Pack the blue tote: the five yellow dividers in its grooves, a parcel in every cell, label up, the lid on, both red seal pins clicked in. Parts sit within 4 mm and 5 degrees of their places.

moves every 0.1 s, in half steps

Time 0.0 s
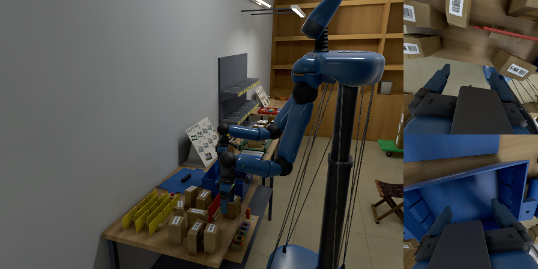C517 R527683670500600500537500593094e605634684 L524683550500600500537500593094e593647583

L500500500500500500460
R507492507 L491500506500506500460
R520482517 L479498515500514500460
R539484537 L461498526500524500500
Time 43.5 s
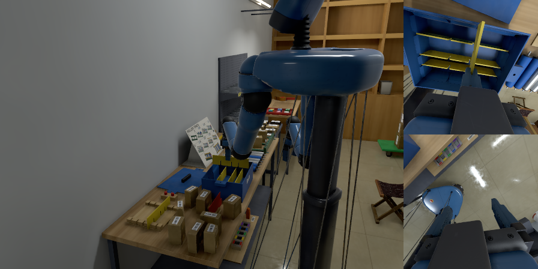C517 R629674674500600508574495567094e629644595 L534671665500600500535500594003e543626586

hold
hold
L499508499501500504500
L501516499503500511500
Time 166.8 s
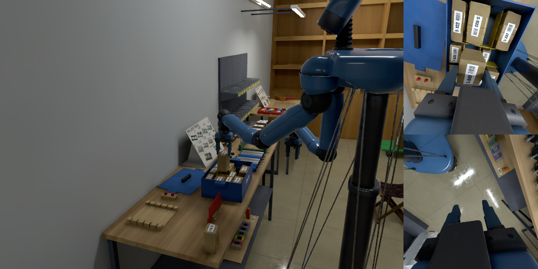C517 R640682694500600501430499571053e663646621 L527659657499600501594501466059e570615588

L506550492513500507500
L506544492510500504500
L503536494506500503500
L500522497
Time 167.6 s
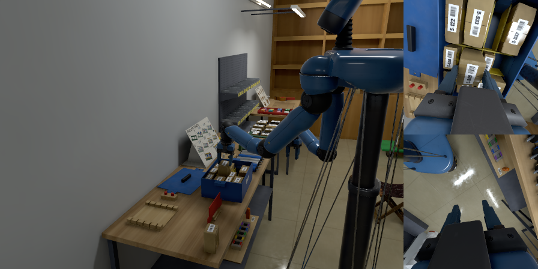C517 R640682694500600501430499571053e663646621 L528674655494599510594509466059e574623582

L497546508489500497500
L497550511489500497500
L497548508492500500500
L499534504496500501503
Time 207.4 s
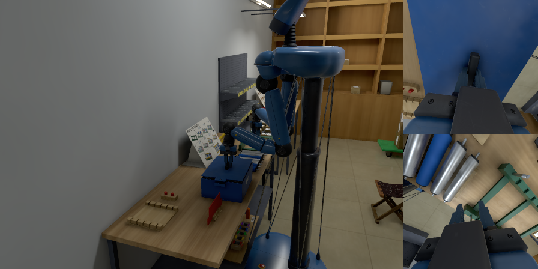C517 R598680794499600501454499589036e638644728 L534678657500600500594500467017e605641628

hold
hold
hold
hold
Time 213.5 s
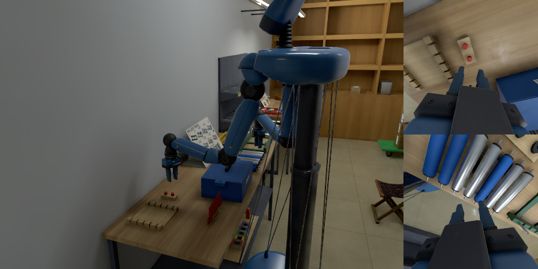C517 R594680742500600502467498594036e624644671 L452683624500600500577500564031e527639600

B499506497
hold
hold
hold
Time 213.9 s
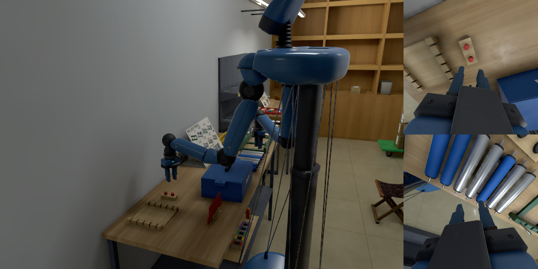C517 R594680742500600501467499595036e623644670 L452683625500600500577500563031e526639599

hold
hold
hold
hold
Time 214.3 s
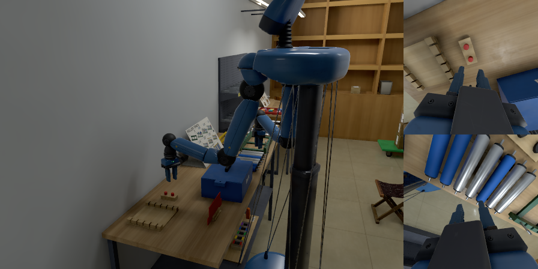C517 R594680741500600501467499595036e623644670 L452683624500600500577500563031e526639599

hold
hold
L501516501
L500538500
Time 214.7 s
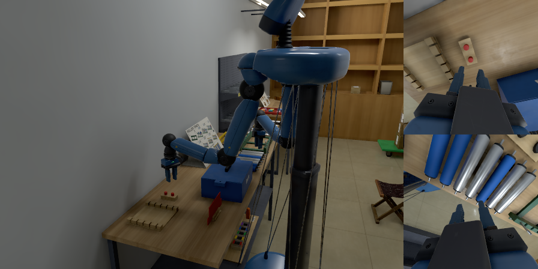C517 R594680742500600501467499595036e623644670 L452684625500600500577500563031e526640599

L500552497
L500556497
L500544500
L501528501
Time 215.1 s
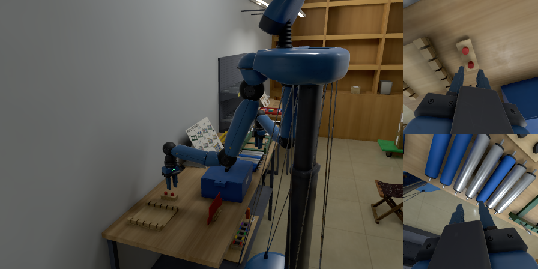C517 R594680741500600501467499595036e623644670 L452696624501600500577500563031e527640598

L501514501
hold
hold
hold
hold
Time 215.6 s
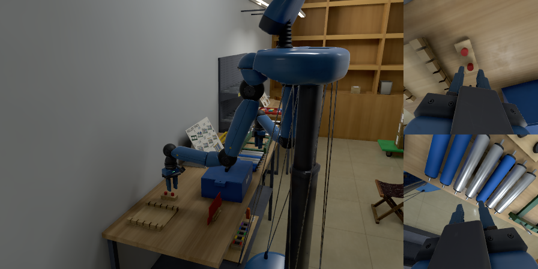C517 R594680741500600501467499595036e623644670 L452697624500600500577500563031e527640598

hold
L499498499
hold
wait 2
L500516500500500500497
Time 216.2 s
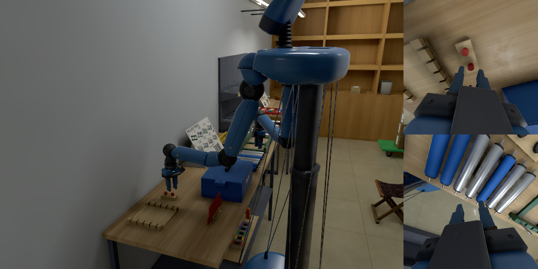C517 R594680741500600501467499595036e623644670 L452697624500600500577500563031e527640598

L500532500
L500536500
L500534500
L501520499
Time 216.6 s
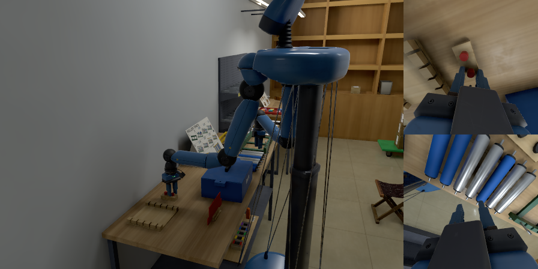C517 R594680741500600501467499595036e623644670 L452705624500600500577500563028e527640598

L501506499
hold
L500498500500500500472
hold
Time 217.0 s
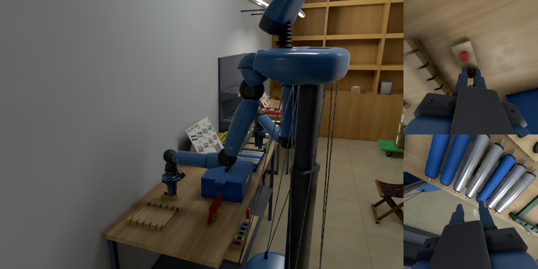C517 R594680741500600501467499595036e623644670 L452706624500600500577500563016e527640598

L500500500
hold
L500496500
L500480500
L500460500
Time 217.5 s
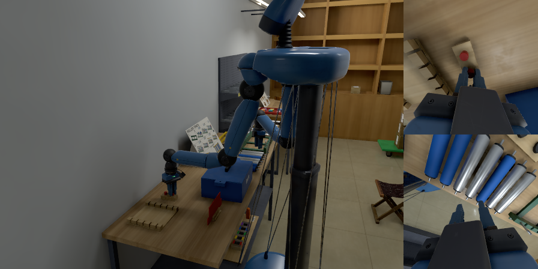C517 R594680741500600501467499595036e623644670 L452704624500600500577500563016e527640598

L500438500
L500418500
L500406500
L503404500500500500500
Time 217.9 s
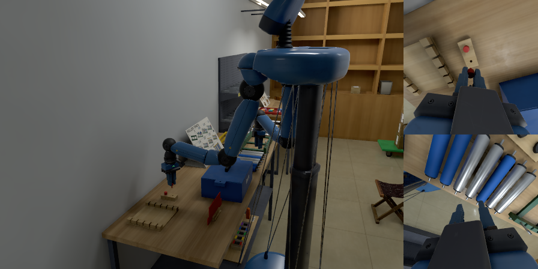C517 R594680741500600501467499595036e623644670 L452687624500600500577500563016e527640598

L513422507500500503500
L525446517503500506500
L548472535503500506500
L569490551504500504500
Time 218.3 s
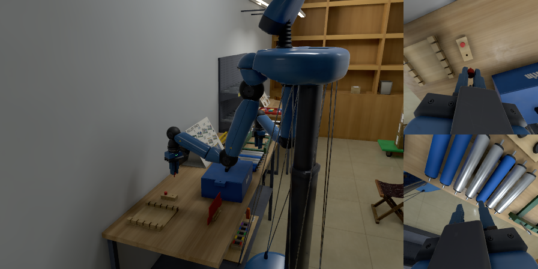C517 R594680741500600501467499595036e623644670 L458674628496600501577502563016e530641599

L580498559
L582500562504500501500
L581502561
L581502561503500500500
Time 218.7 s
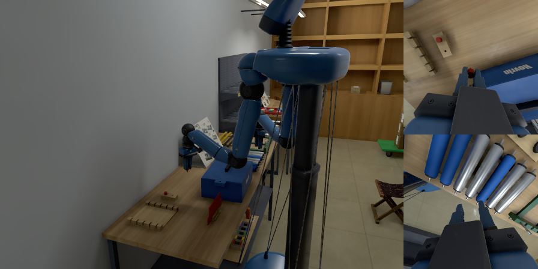C517 R594680742500600501467499595036e623644670 L476674642494600504577503564016e541643598

L581500561504500499500
L581500561
L581500561503500497500
L582500562
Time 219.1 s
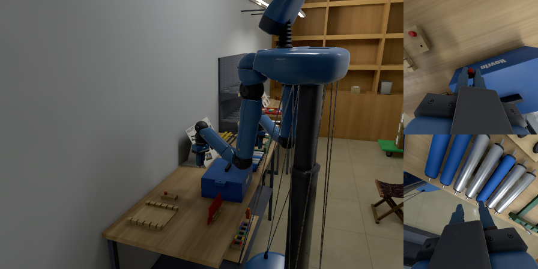C517 R594680741500600501467499595036e623644670 L494674656494600505577501564016e547644597

L581500564503500497500
L581500564
L580500562501502496500
L581500564501502496500
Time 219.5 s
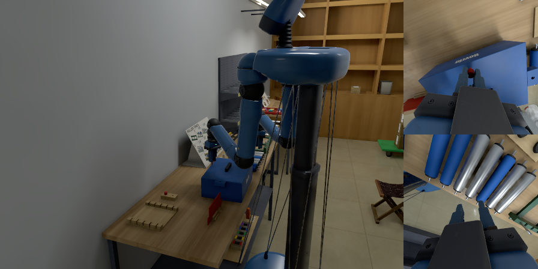C517 R594680741500600501467499595036e623644670 L512674669496600506577499563016e549644599

L580500565501500496500
L580500565
L581500564499500496500
L581500564496500496500
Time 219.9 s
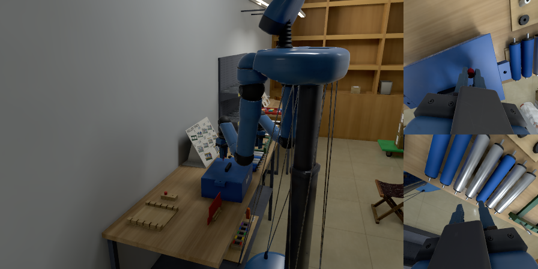C517 R594680741500600501467499595036e623644670 L530674684498600506577498563016e550642607

L578500563496500496500
L574500559496500496500
L559500546496500499500
L539498532497500500500
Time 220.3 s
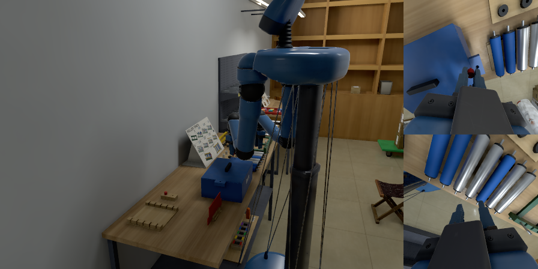C517 R594680742500600501467499595036e623644670 L546674696499600502577499563016e552639619

L520498514
hold
hold
hold
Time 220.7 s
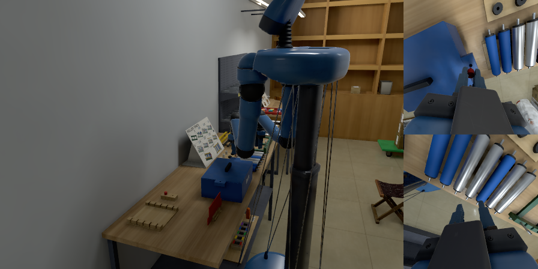C517 R594680741500600501467499595036e623644670 L548674698500600502577499563016e552639621

L499514501497500500500
L497528503496500499500
L497530503
L499526501
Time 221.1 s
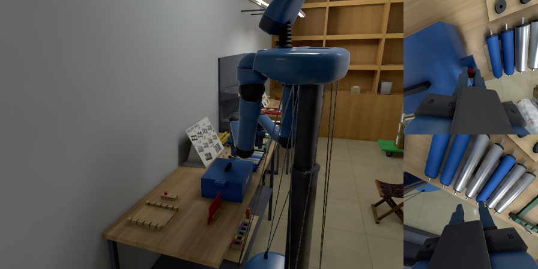C517 R594680742500600501467499595036e623644670 L548678699501600500577500563016e552639621

L499528499
L497530500
L497526500
L497516500
